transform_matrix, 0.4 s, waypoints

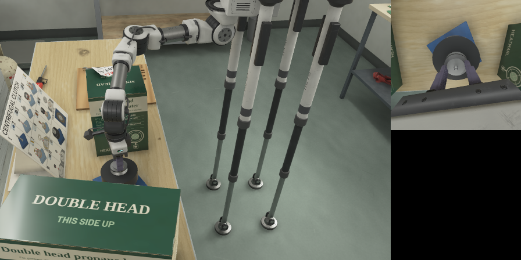R 651 473 135, 1 0 -100, 26 -97 1, 41. Base. Camera 556 1378 1035, -14 -76 -64, -99 13 6
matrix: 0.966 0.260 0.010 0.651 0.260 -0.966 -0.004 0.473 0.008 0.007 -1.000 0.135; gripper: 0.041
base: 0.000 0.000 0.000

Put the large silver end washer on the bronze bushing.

matrix: 0.967 0.257 0.001 0.651 0.257 -0.967 -0.002 0.472 0.001 0.002 -1.000 0.135; gripper: 0.056
